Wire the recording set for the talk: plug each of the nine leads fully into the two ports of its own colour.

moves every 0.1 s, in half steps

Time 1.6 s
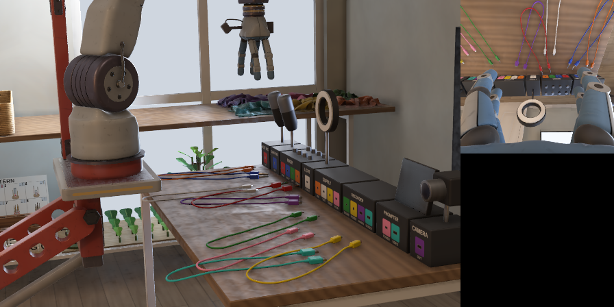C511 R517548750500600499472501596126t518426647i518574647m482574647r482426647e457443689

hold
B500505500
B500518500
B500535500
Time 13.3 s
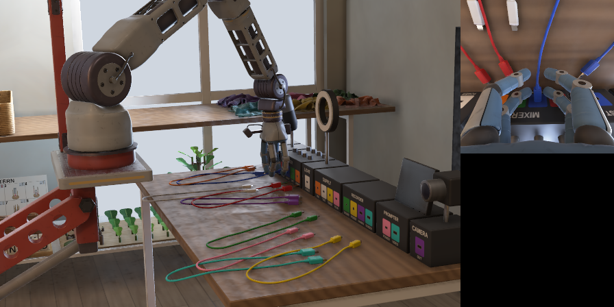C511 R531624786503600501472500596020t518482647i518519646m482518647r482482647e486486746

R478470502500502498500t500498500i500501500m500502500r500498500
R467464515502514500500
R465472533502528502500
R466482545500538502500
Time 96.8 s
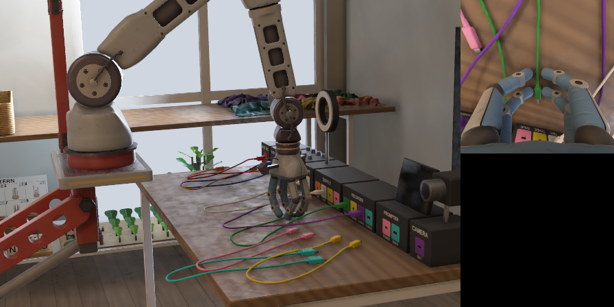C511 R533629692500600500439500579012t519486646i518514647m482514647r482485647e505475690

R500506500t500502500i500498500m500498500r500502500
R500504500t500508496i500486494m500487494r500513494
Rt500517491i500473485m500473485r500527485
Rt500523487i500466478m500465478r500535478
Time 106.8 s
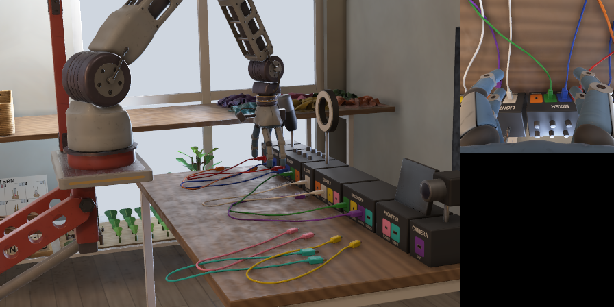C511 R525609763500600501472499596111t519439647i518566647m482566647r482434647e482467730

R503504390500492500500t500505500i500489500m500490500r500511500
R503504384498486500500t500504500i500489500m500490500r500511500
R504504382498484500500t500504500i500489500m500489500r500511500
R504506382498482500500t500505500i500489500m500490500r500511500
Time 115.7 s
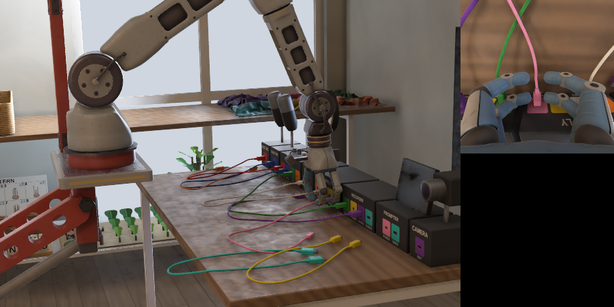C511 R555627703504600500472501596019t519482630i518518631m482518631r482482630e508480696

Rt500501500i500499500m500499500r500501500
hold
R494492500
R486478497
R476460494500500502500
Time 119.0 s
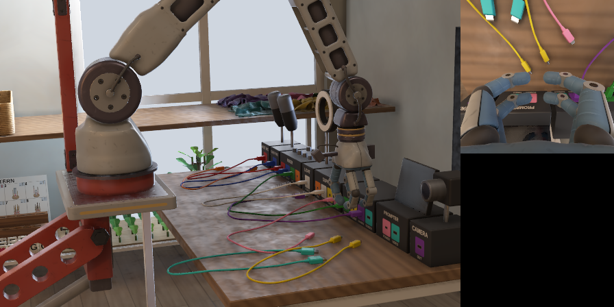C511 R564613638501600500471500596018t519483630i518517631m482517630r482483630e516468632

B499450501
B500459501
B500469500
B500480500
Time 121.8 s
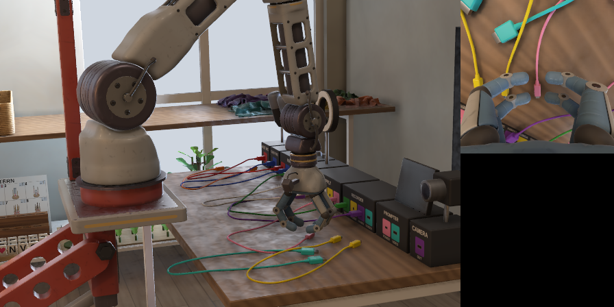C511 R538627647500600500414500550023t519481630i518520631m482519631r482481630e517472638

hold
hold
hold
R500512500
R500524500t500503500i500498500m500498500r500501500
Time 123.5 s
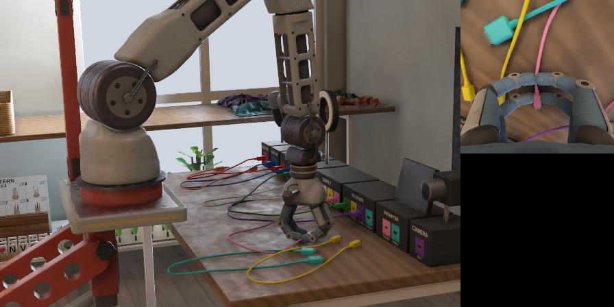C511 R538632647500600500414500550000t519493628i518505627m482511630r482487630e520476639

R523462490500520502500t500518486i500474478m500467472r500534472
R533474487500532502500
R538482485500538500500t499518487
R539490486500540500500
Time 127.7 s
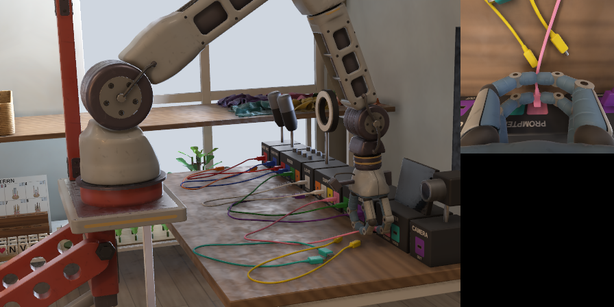C511 R573627639503600501472500596000t519493629i518506628m482511631r482488631e529480627

R520500506m500466470
R522500506r500534471
hold
R500500500500500500500t499519485
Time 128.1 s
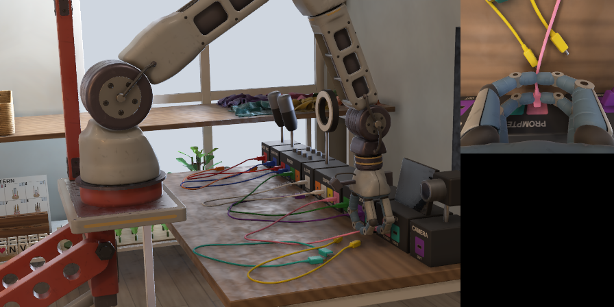C511 R573628639503600501472499596000t519493629i518506628m482511630r482489630e529481626

R500500500500500498500
hold
Rm500465470
Rt500519484i500471474
hold
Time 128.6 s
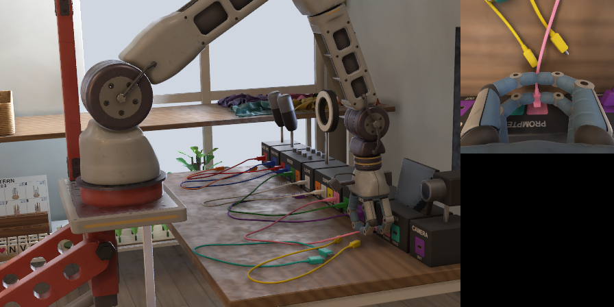C511 R573628639503600502472499596000t519494629i518506629m482511631r482489630e529480626

R502500502498500500500t500518485i500472476m500466472r500533473
Rt499510491i500482486m500476482r500524483
R504500502t499498498i500499497m500494495r500507495
R502500500t500490502i500510502m500505500r500495500
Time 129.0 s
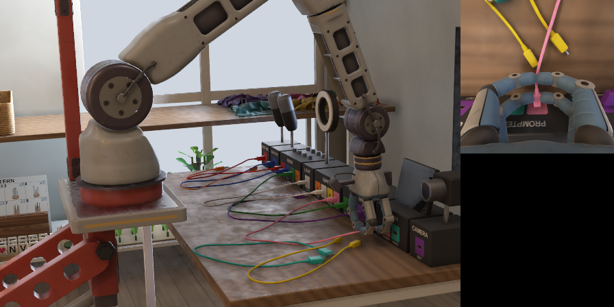C511 R573627639503600501472500596000t518491629i518506628m482511630r482488630e529480627

Rt500490502i500512502m500507500r500494500
R500500500t500490502i500513503m500507500r500494500
Rt500496500i500506501
Rt500499500i500501500m500501500r500499500
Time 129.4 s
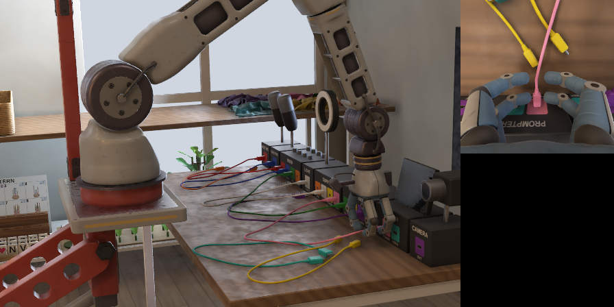C511 R573628639504600501472500596021t518482630i518518631m482518630r482482630e529480627

Rt500501500i500499500r500501500
hold
Rt500501500m500499500
hold
R492490499
R484474497
R474456494498500502500
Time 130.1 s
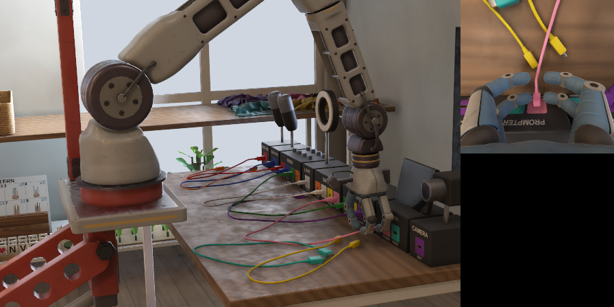C511 R572625639504600501472500596018t518483630i518517631m482517630r482483630e527478626

R467444491498500504500
R465442491497500506500
R469450491
R480468494
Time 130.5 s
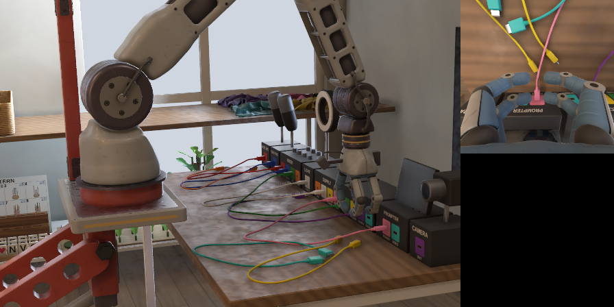C511 R566616637501600500472501596018t518483630i518517631m482517630r482483630e520469624

hold
hold
hold
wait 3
R500500498
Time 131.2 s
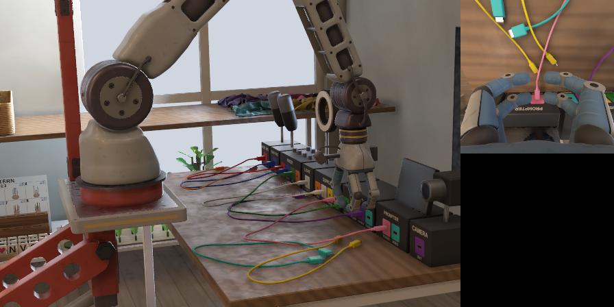C511 R564613637501600499472501596018t518483630i518517631m482517630r482483630e518467624

hold
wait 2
Rt500499501i500500501m500501501r500499501
Rt500491508i500509508m500509508r500491508
Rt500473517i500528517m500528517r500472517
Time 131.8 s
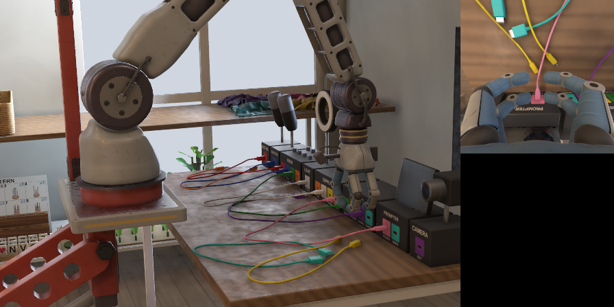C511 R564613637501600499472501596022t518481632i518519633m482519632r482481632e518467624

Rt500456516i500543516m500543516r500457516
Rt500457508i500547508m500547508r500453508
Rt500468500i500533500m500533500r500467500
Rr500483498
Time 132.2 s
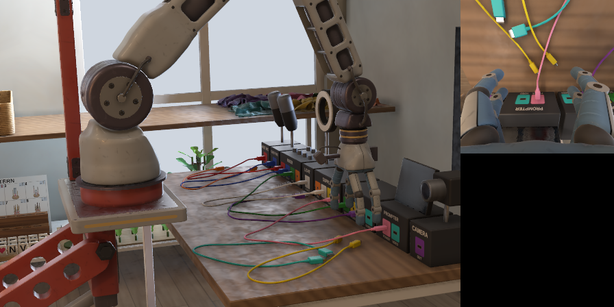C511 R564613637501600499472501596110t518437648i518563649m482563649r482437648e518467624

Rr500494499
hold
Rt500505500i500499500m500498500r500502500
R496500498t500511500i500495500m500494500r500506500
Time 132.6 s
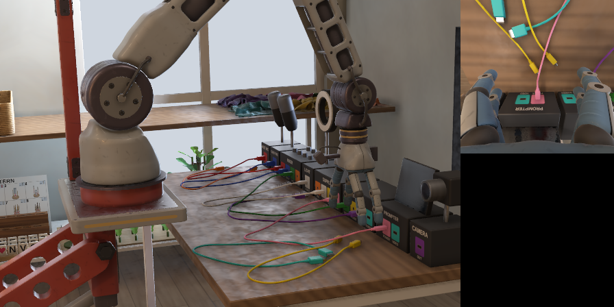C511 R564613637501600499472501596126t518426647i518573647m482573647r482426647e518467624

R492500495t500512500i500491500m500491500r500509500
R491500493t500510500i500490500m500490500r500511500
R493500491500496500500t500507500i500489500m500490500r500511500
R493500491500490500500t500505500i500489500m500489500r500511500
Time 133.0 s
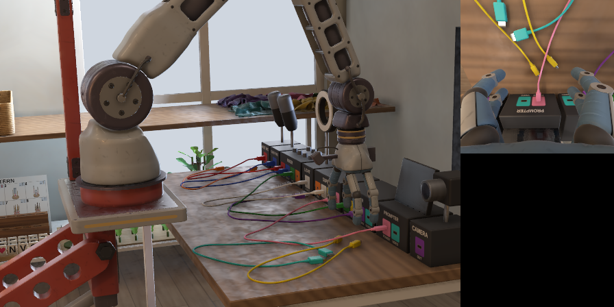C511 R563613635501600499471501596105t518441647i518562647m482561647r482439647e518467623

R493500491498484500500t500504500i500489500m500489500r500511500
R493502491498482500500t500504500i500489500m500489500r500511500
R493502491500482500500t500505500i500489500m500489500r500511500
R493504489500484500500t500507500i500489500m500488500r500511500
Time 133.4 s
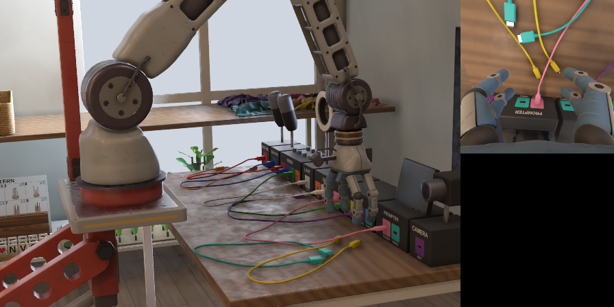C511 R561613634501600499460501592086t518447647i518549647m482549647r482452647e518466622

R493504489500482500500t500508500i500489500m500488500r500512500
R495506491500482500500t500508500i500489500m500488500r500512500
R495506491500482500500t500508500i500488500m500488500r500512500
R495508493500482500500t500508500i500488500m500488500r500512500
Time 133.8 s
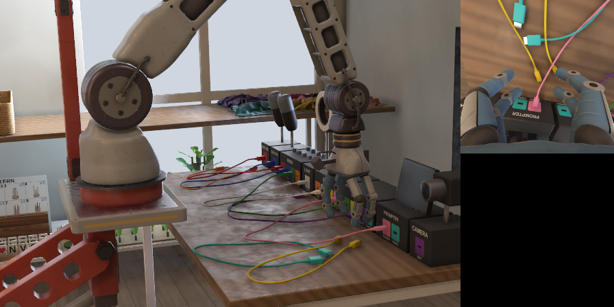C511 R560614632501600499449501586064t518456647i518536647m482535647r482465647e518466622

R495508493500482500500t500508500i500488500m500488500r500512500
R497510494500482500500t500509500i500488500m500488500r500512500
R499510494500482500500t500510500i500494500m500494500r500506500
R500512496500482500500t500511500i500494500m500494500r500506500
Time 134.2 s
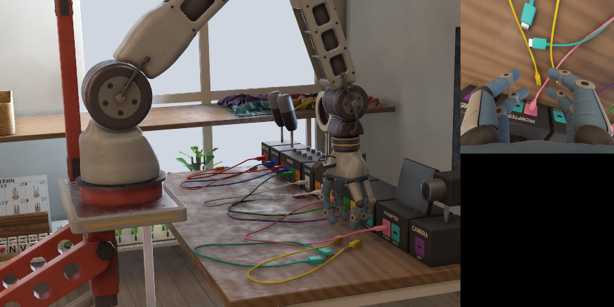C511 R559616630501600499439501579040t518467647i518523647m482522647r482478647e519467621

R500512498500482500500t500512500i500496500m500497500
R500512498500482500500t500506499i500498499r500502499
R500510496500484500500t500511496i500483494m500484494r500516494
R500510498500490500500t500502500i500499500m500499500r500501500
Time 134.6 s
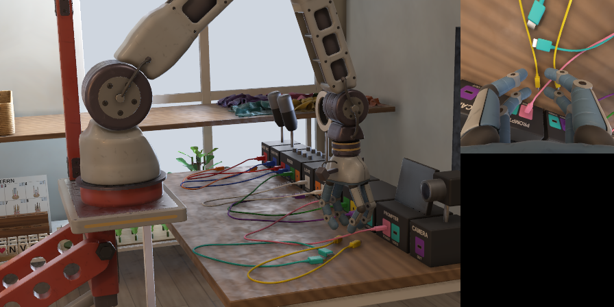C511 R559618630501600500430501572027t518477647i518520647m482519647r482481646e520469621

R500510498t500502500i500497500m500497499r500502500
R500510500t500510498i500489496m500489496r500511496
R500510500t500501501i500504501m500505501r500495501
Rt500499501
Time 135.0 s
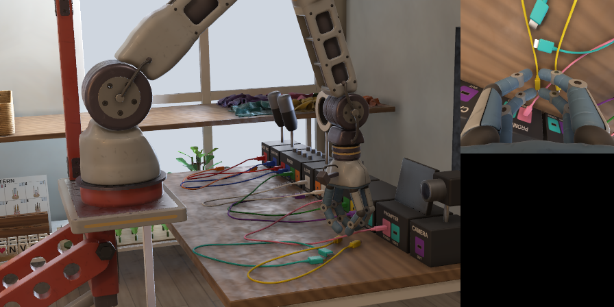C511 R559620630501600500428501570006t518486645i518509643m482508643r482492643e522470621

hold
hold
hold
hold
R507500495
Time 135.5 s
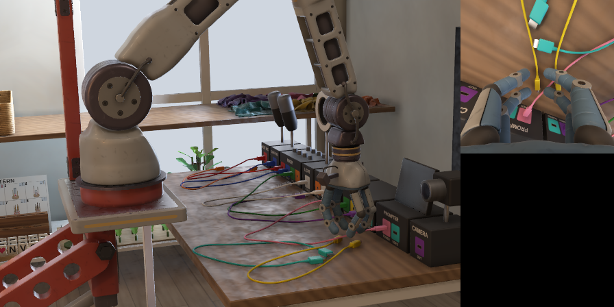C511 R559620630501600500428501570021t518481647i518518646m482519646r482481646e522470621

R511502489500500502500
R509514491
R502526496
R500528500
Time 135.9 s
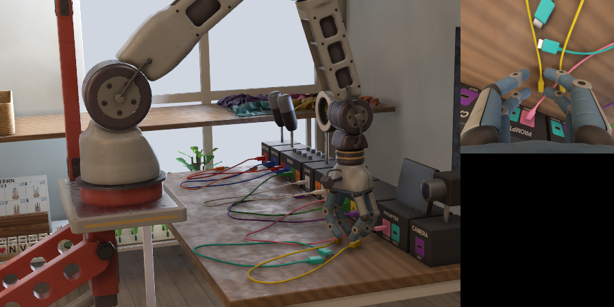C511 R560623628500600500428500570021t518481647i518519646m482519646r482481646e524473620

R500522500
R495512506
R489508509
R491508509
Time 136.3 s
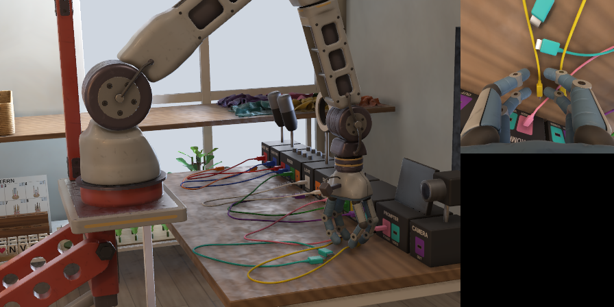C511 R560626629500600500428500570021t518481647i518519646m482519646r482481646e526475622

R498514504
R500516500
R500514500t500502500i500499500m500499500r500501500
R500510500t500505500i500495500m500496500r500504500
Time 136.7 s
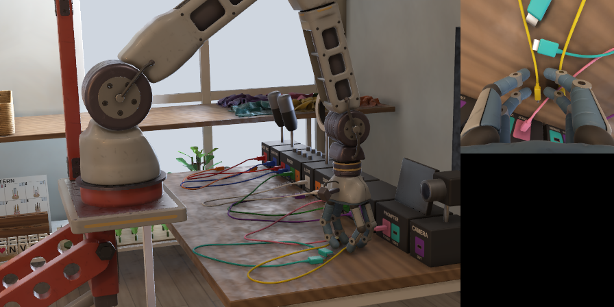C511 R559629630500600500428500570021t518481647i518518646m482519646r482481646e527477622

Rt500505500
R500504500t500505500i500495500m500496500r500504500
Rt500505500i500495500m500496500r500504500
Ri500496500m500496500r500504500
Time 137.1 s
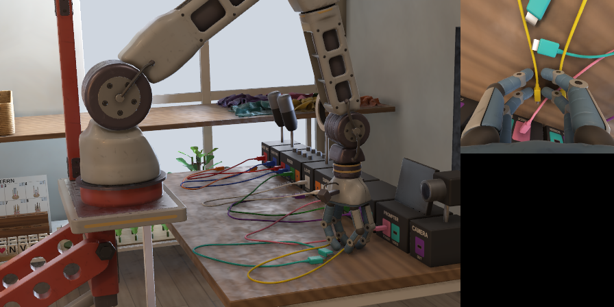C511 R559629630500600500428500570010t518487647i518513646m482514646r482485646e527477623

Rm500496500r500504500
Rt500508497i500489496m500489496r500511496
Rt500520490i500472485m500471485r500528485
Rt500527484i500464476m500462475r500538475
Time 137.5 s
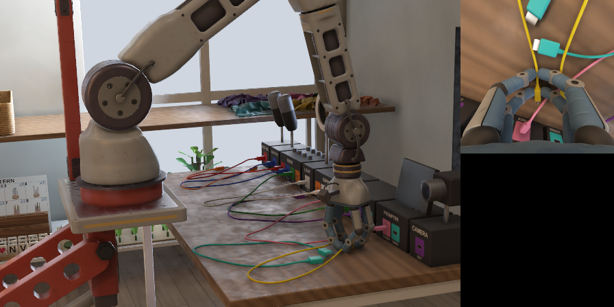C511 R559630630500600500428500570000t518492646i518508645m482511646r482489646e528477623

Rt500520489i500472483m500470483r500530483
Rt500511494i500483491m500479490r500521490
R496500496t500516491i500477486m500472485r500527485
R487500487t500527482i500463471m500458470r500542470
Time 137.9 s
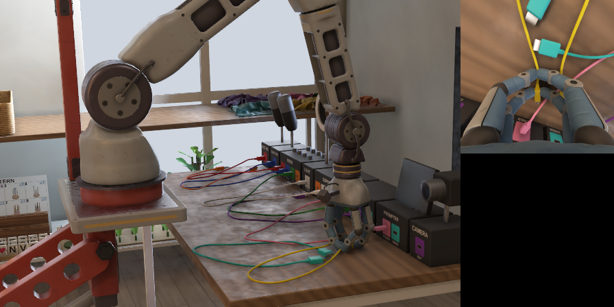C511 R559630630500600500428500570000t518495645i518506645m482511646r482489646e528477622

R478496478t500532476i500456461m500452460r500548460
R472484473
R476466480500504500500t500532475m500452459
R484444501500512500500
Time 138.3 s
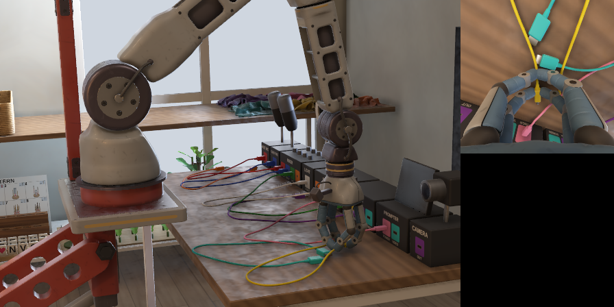C511 R554627625500600500429500570000t518495644i518505644m482510645r482490645e525473619

R493436531500522500500m500452460
R495450572500528500500t500532476
R495474600500532502500
R496490614500534502500r500548460
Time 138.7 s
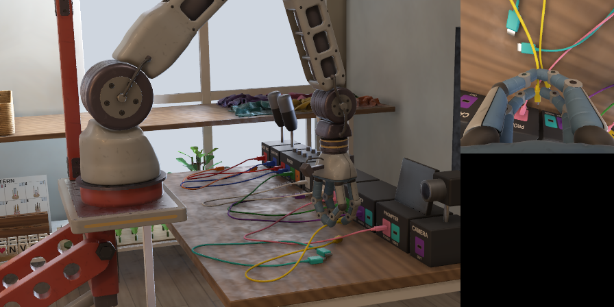C511 R553617637500600499443501582000t518495644i518505644m482510645r482490645e517467626

R495498614500534500500
R496500610500530500500
R495500600502528500500
R498500590502526500500
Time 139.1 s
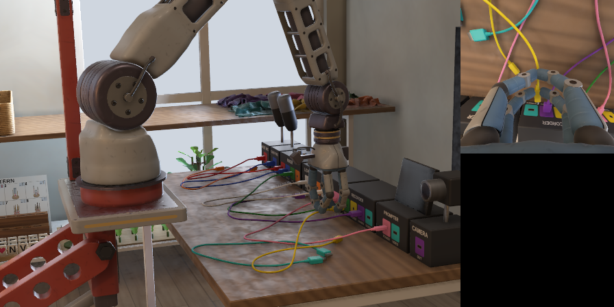C511 R552616659500600499462501592000t518496644i518505644m482510645r482490645e514469639

R499506578502522500500
R502512568500514500500
R503516555
R504522541502502500500
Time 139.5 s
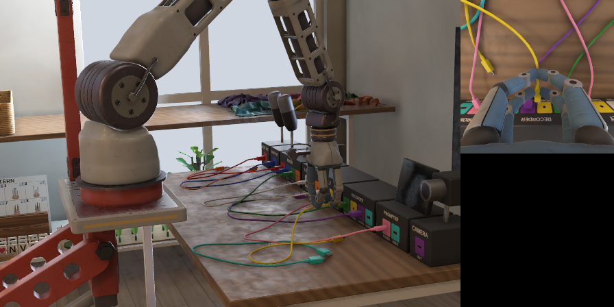C511 R552618673500600499472501596000t518495644i518505644m482510645r482490645e513473648

R506526525
R505526513
R508520505
R510510503
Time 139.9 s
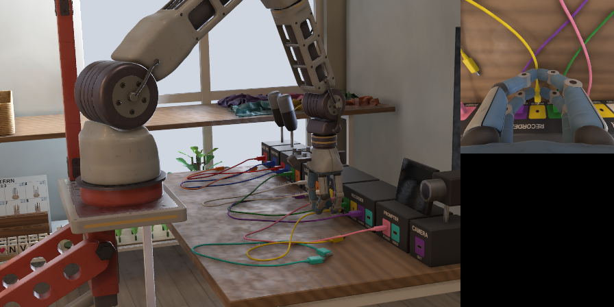C511 R553623677500600500472500596000t518495644i518505644m482510645r482490645e515477651

R512502501
R510498503
R510498503
R506500503
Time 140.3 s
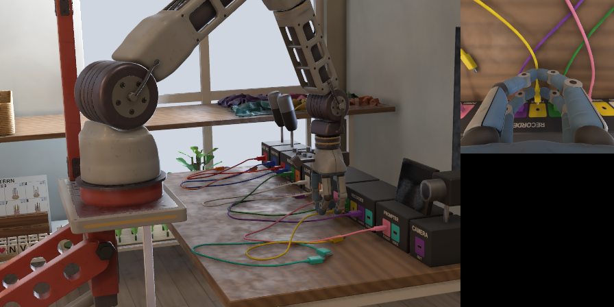C511 R556623677500600500472500596000t518496644i518505644m482510645r482490645e516478650

R504500500
hold
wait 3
R504500500
R508500501500498502500
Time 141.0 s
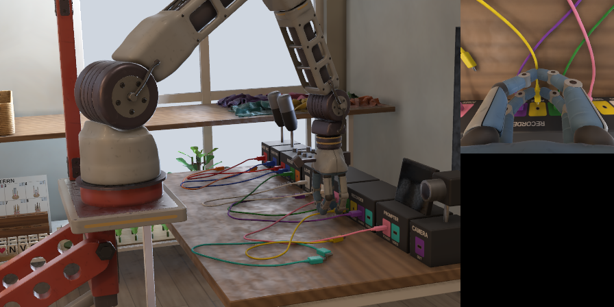C511 R556623677500600500472500596000t518496644i518505644m482510645r482490645e516479650

R510500501
R510500501
R510500503
R510502503
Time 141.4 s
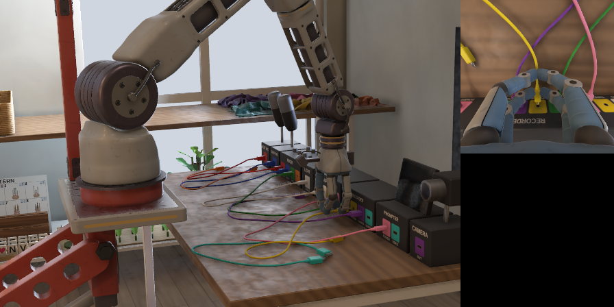C511 R558623677499600500471500596000t518496644i518505644m482510645r482490645e517480650

R510500503
R512500503
R512500503
R514500503
